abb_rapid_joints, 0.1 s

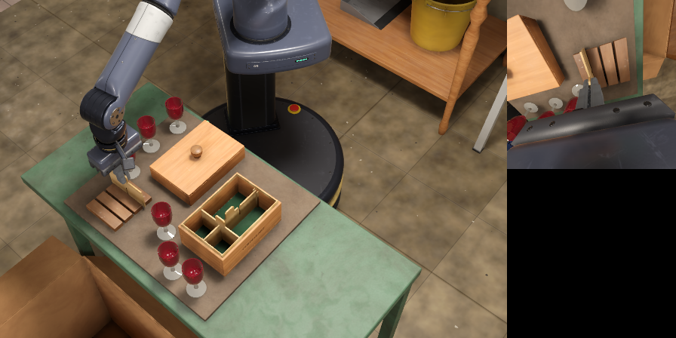R joints 43 59 59 0 63 99, 484 -397 88, 0 0 -100, 62 -79 0, 2. Torso joints 503. Base. Camera 1408 -242 1260, -60 9 -79, 18 98 -2
MoveAbsJ [43.2,58.6,58.7,0.0,62.7,98.7], vmax, fine, tool0;
g_MoveTo 2.0;
Set_torso [503.1];
Set_base [0.0,0.0,0.0];

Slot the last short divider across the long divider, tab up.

MoveAbsJ [42.9,55.5,57.8,0.0,66.8,98.9], vmax, fine, tool0;
g_MoveTo 0.0;
Set_base [0.0,-0.2,0.0];
